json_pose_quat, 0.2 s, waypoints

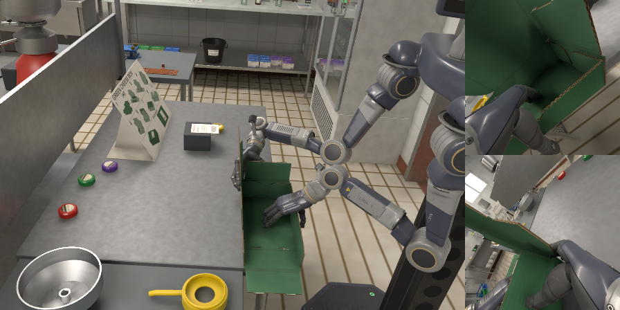R 506 -104 94, -40 89 -19, 88 32 -36, 96, tips 16 -7 123, 21 105 124, 4 108 125, -12 108 121, -28 103 103. L 403 26 16, 1 0 -100, -100 8 -1, 96, tips 16 9 123, 21 -105 124, 4 -106 125, -13 -107 122, -28 -104 102. Base. Camera 588 966 840, 0 -85 -53, -100 -3 6
{"right": {"position": [0.506, -0.104, 0.094], "rotation": [0.589, -0.533, -0.559, -0.239], "gripper": 0.096, "thumb": [0.016, -0.007, 0.123], "index": [0.021, 0.105, 0.124], "middle": [0.004, 0.108, 0.125], "ring": [-0.012, 0.108, 0.121], "little": [-0.028, 0.103, 0.103]}, "left": {"position": [0.403, 0.026, 0.016], "rotation": [0.004, -0.678, 0.735, -0.006], "gripper": 0.096, "thumb": [0.016, 0.009, 0.123], "index": [0.021, -0.105, 0.124], "middle": [0.004, -0.106, 0.125], "ring": [-0.013, -0.107, 0.122], "little": [-0.028, -0.104, 0.102]}, "base": [0.000, 0.000, 0.000]}

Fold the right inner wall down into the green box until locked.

{"right": {"position": [0.507, -0.104, 0.094], "rotation": [0.591, -0.532, -0.557, -0.238], "index": [0.021, 0.106, 0.124], "middle": [0.004, 0.106, 0.126], "ring": [-0.013, 0.106, 0.122], "little": [-0.028, 0.105, 0.103]}, "left": {"position": [0.397, 0.026, 0.002], "rotation": [-0.020, -0.675, 0.737, 0.017], "gripper": 0.084, "thumb": [0.016, 0.008, 0.123], "index": [0.021, -0.106, 0.125], "middle": [0.006, -0.095, 0.128]}}
